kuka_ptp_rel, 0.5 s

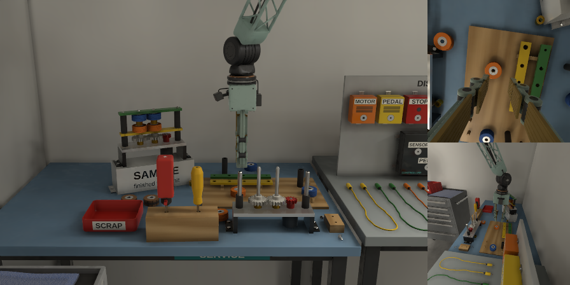R joints -6 60 84 0 37 -55, 914 95 102, -2 0 -100, 87 -49 -2, 42. Torso joints 328. Camera -236 840 563, 84 -47 -29, -49 -87 0

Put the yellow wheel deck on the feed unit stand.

PTP_REL {A1 2.07, A2 4.79, A3 -8.01, A4 0.07, A5 3.22, A6 -2.15}
